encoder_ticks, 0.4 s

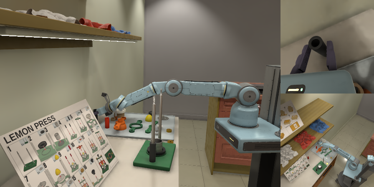R joints 13 82 8 34 89 -20 101, 919 -210 60, 81 -41 -42, -46 -89 -1, 40. Torso joints 595. Base. Camera 733 1178 495, -6 -97 -22, -100 6 1
2192,2979,2139,2436,3059,1818,3201,40,595,0,0,2048

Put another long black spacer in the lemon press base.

2196,3008,2181,2376,3122,1806,3099,40,595,0,0,2048
